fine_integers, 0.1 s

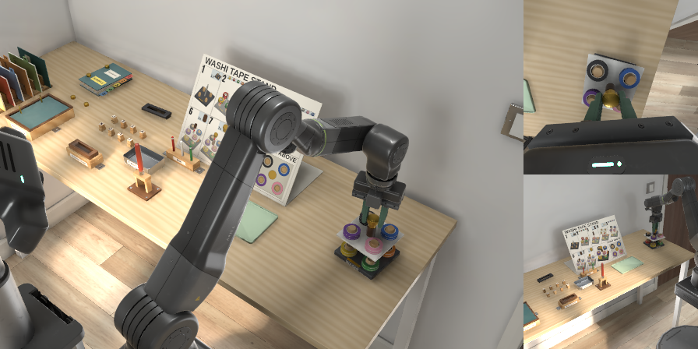R 623 -153 128, 0 0 -100, 21 -98 0, 29. Base. Camera -324 -536 1126, 60 46 -66, 61 -79 1
62279,-15309,12752,31205,3260,-73,2881,0,0,0

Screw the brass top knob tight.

62373,-15342,12668,31180,-3987,12,2274,6,1,1
